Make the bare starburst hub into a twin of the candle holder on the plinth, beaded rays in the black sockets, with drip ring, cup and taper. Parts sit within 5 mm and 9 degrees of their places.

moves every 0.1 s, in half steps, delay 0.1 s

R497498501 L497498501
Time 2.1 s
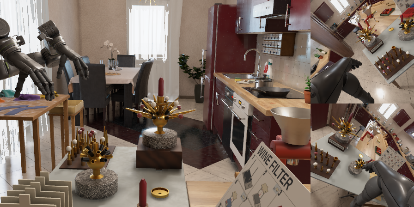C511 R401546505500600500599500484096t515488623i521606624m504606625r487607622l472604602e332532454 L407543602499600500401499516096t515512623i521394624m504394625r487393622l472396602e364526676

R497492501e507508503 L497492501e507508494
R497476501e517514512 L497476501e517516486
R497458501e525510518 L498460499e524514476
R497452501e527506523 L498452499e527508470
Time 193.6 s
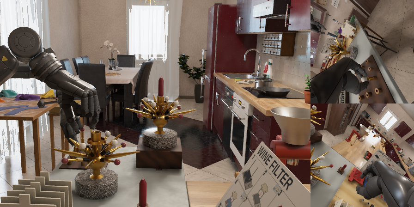C511 R455551438509600500600491501013t515527624i515567626m506543574r490540566l478539559e371551408 L419600556534594504489500599013t515470625i524444626m506441626r490460566l479461559e364541645

Li499504499m500503499r500500497
Lt501491498i499505498r500500497l501500497
L497494501t501493498i499506498m500505498r500500497
L497484501r500500497l501499498
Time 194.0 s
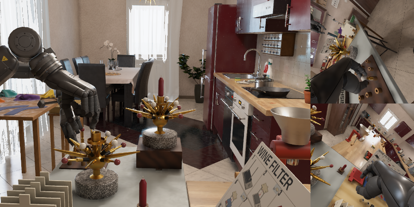C511 R455551438509600500600491501013t515527624i515567626m506543574r490540566l478539559e371551408 L419600556534594504489500599011t515467624i524442626m506440626r490460562l479461556e364541645

L497470501t501492498m500504498r500500497l500500498
L497452501
L498436499499502497500r500499498l500499498
L499420487497502492500e503456497
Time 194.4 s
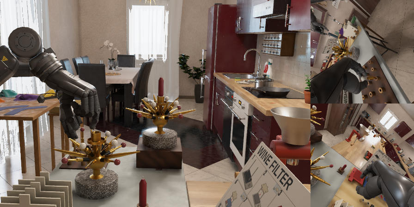C511 R455551438509600500600491501013t515527624i515567626m506543574r490540566l478539559e371551408 L419593556534594504489500599011t515468624i524443626m506441625r490460559l479461553e364538646

L502414472495502487500
L502416452490502478500r499499499l500499499
L503426440487504470500
L506436428486504467500
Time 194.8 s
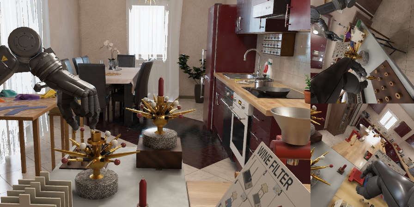C511 R455551438509600500600491501013t515527624i515567626m506543574r490540566l478539559e371551408 L420577549545589499491506599011t515468624i524443626m506441625r490459557l479459552e365531645

L508446420484502467500r500499499
L508460414483502466500
L508470409483500466500
L510480406483500464500
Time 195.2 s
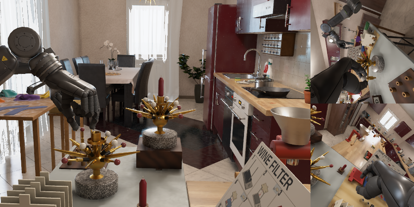C511 R455551438509600500600491501013t515527624i515567626m506543574r490540566l478539559e371551408 L423567532564576489496518598011t515468624i524443626m506441625r490458557l478459551e371533638

L511488406483498466500
L514500410483498466500
L516508411484496468500
L516516420487498475500
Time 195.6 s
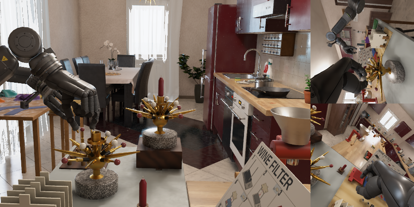C511 R455551438509600500600491501013t515527624i515567626m506543574r490540566l478539559e371551408 L427565513579558482500530596011t515468624i524443626m506441625r490458557l478459551e378549624

L519522434492498483500
L520524456
L519524473498500495500
L511514490
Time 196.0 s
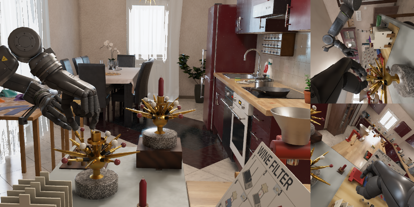C511 R455551438509600500600491501013t515527624i515567626m506543574r490540566l478539559e371551408 L431569500585549481502534594011t515468624i524443626m506441625r490458557l478459551e380562610

hold
hold
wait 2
L499498502501498498500
L499498502504494495500
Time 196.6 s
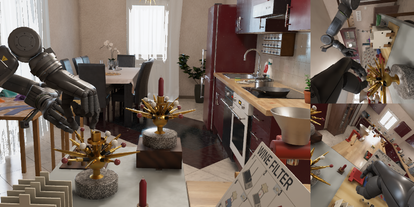C511 R455551438509600500600491501013t515527624i515567626m506543574r490540566l478539559e371551408 L432571499585548480502534594011t515468624i524443626m506441625r490458557l478459551e380564608

L498500499505492494500
L496500498505494494500
L501504498
L505506498
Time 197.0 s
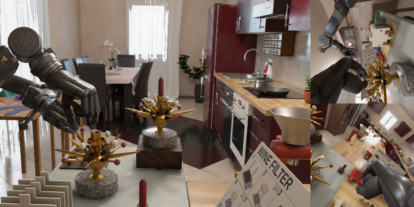C511 R455551438509600500600491501013t515527624i515567626m506543574r490540566l478539559e371551408 L432571499588546485500532595011t515468624i524443626m506441625r490458557l478459551e380565606

L507510499
L507510499
L510512498
L511512494e501500487
